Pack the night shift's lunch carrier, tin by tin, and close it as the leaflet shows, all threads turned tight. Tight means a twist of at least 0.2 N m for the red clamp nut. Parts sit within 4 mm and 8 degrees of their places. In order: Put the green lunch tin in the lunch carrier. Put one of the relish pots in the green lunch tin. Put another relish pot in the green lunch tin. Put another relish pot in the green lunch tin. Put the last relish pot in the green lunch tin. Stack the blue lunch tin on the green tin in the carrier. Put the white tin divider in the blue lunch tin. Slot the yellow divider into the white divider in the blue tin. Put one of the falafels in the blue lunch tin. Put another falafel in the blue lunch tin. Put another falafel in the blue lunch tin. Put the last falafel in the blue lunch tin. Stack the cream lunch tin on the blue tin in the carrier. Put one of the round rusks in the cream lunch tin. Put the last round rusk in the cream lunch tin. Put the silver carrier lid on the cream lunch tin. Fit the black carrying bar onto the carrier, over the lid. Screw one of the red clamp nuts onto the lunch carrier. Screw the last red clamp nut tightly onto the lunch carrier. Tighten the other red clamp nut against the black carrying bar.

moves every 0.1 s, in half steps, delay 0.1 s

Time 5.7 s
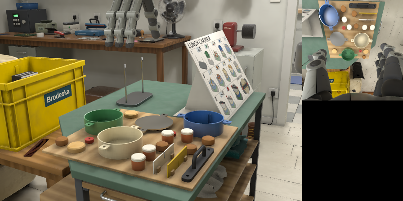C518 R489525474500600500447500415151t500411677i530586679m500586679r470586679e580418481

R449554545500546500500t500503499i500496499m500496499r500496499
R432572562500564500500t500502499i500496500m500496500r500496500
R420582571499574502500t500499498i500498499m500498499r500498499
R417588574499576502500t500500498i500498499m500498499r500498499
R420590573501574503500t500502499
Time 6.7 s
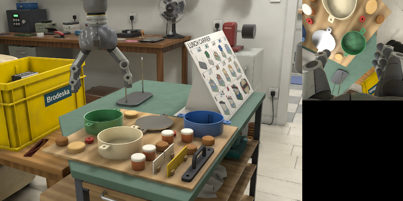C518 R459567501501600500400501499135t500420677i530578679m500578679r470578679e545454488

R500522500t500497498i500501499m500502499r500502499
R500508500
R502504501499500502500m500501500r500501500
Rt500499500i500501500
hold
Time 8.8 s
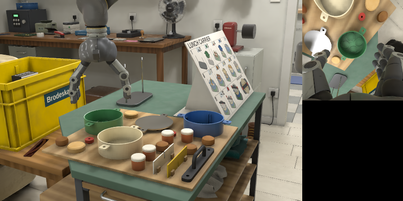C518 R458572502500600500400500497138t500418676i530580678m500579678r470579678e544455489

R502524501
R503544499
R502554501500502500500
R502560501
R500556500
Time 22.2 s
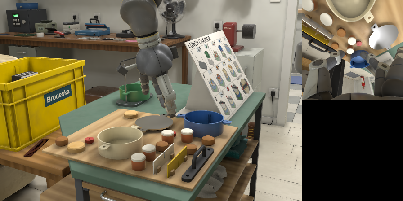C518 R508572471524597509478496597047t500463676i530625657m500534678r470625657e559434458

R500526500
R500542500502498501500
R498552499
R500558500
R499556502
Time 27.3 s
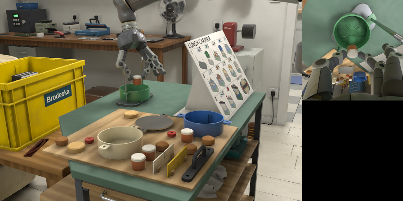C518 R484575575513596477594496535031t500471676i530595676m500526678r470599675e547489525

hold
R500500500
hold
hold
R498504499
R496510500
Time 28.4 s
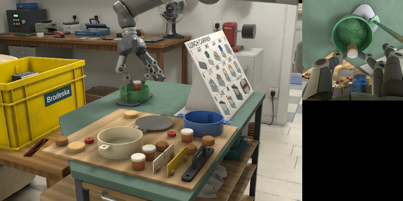C518 R484582574513597477594496534031t500471676i530595676m500526678r470599675e546494526

R500528500
R500518500
R500512500
R500506500
hold
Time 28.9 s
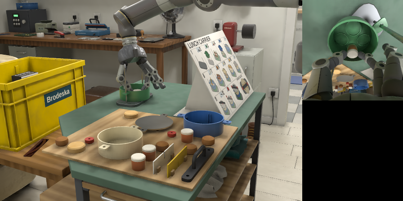C518 R484589575513597478594496534031t500471676i530595676m500526678r470599675e547497526

hold
R500498500t500503499m500496499
R500496500t500499500m500499500
Rt500498500m500501500
R500496500t500497500m500503500
hold
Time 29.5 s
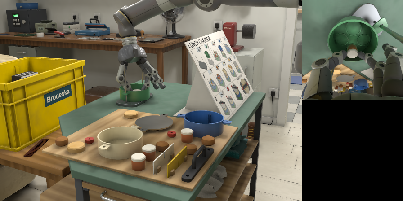C518 R484588575513597478594496534034t500470676i530595676m500527678r470599675e547497526

Ri500502499r500502499
Ri500515492r500513492
Ri500522487m500501500r500516490
Ri500523485r500516490
R501494498r500515489
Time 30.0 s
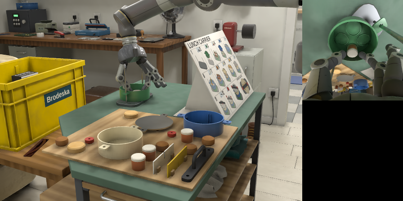C518 R484588575513597478594496534038t500468676i530611668m500529678r470611668e547497526

R501484498i500509493r500510492
R500460500i500505496r500506494
R499438502t500496500i500503497m500504500r500504497
R500418500
R501408498i500501499
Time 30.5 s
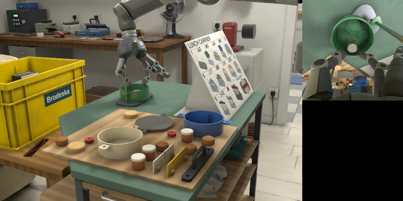C518 R484578575512597478594496534041t500467676i530623659m500531678r470623658e547488525

R500404500m500502500
R503408499i500503497
R502412488499494497500i500504496
R502420473499488497500i500504496
R504444444498478499500i500503497
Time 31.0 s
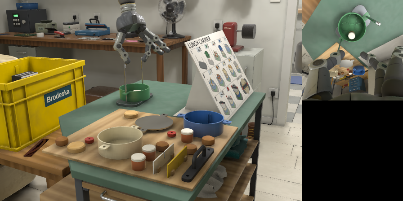C518 R484552573513597478593496537046t500464676i530620661m500534678r470624657e548475521

R507466417498468499500
R511484395499458497500i500503497
R517496385499452497500i500503497
R522500378499450497500i500503497
R527498376499450497500
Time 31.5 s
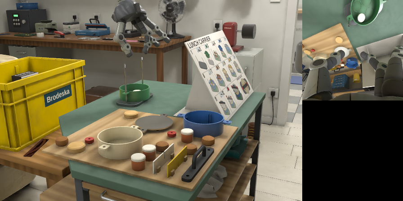C518 R487546547521596483573496568047t500464676i530619662m500534678r470624657e549451498

R533500378501448498500i500506494
R538500380501448498500
R543500379499448497500i500507494
R546504383499448497500
R549520386499448497500i500503497
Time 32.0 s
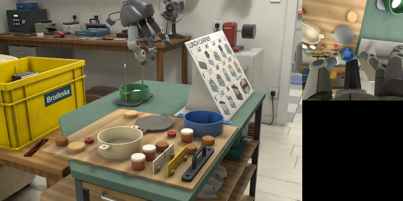C518 R498546514527596495532496595047t500464676i530621661m500534678r470624657e559433477

R554538390499450497500i500503497
R557558393499452497500
R558572400501454498500i500505496
R559582409501458498500e504502448
R556586418501462498500i500503497
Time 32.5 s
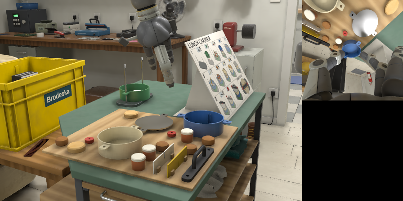C518 R513561485528596509485496599047t500464676i530623658m500534678r470624657e565428462

R545582438501470498500
R530570460498480499500
R516548480497490501500
R507524494
R503508499500500500500
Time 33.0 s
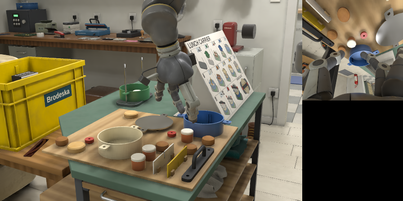C518 R522579472526595514465496593047t500464676i530625657m500534678r470624657e561433456

hold
hold
hold
hold
R500512500
R498524499
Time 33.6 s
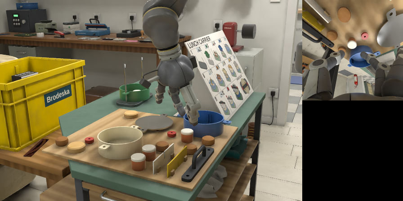C518 R522580472526595514465496594047t500464676i530625657m500534678r470624657e561434456

R498538499
R500546500499500502500
R502538501
R502524501
R500512500
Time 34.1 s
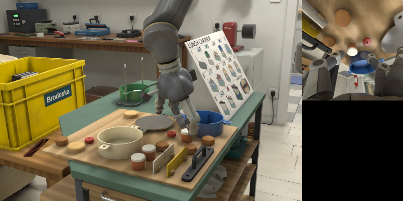C518 R522590472526596514465496594047t500464676i530625657m500534678r470624657e555440455

hold
hold
Rt500504500m500495500
Rt500511500m500488500
Rt500503499i500498502m500495499r500499501
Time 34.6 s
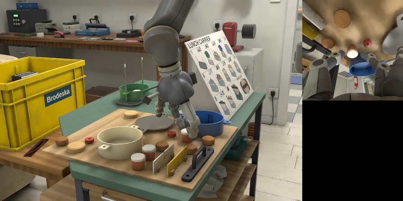C518 R522591472526596514465496594040t500467676i530625657m500530678r470624657e555440455

Rt500502500i500500501m500498500r500501500
Rt500501500m500498500
Rt500505499i500498502m500492498r500497502
Rt500507498i500493506m500489497r500493506
Ri500490508r500490508
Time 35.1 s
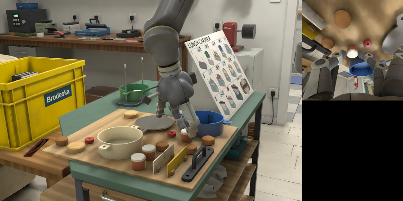C518 R522591472526596514465496594032t500470676i530622659m500525678r470619662e555440455

Ri500491507m500492498r500492506
Ri500492506r500494504
Rt500505499i500492505r500498502
Ri500492505
R500492500i500492505r500502499
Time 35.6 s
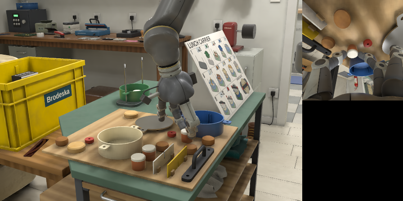C518 R522591472526596514465496594031t500471675i530608669m500526678r470608670e555440455

R500482500i500492505
R499460504i500492504r500498501
R498440510i500495503r500499501
R494430528
R486434548i500497501
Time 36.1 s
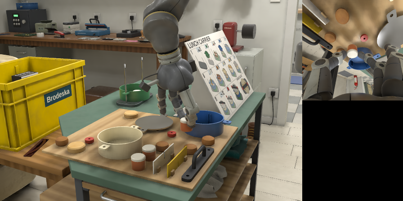C518 R521579475525596514465496593031t500471675i530600675m500525678r470605672e562432458

R475448578i500498500
R469464601501500498500
R466472615i500497501
R465472622
R465472623
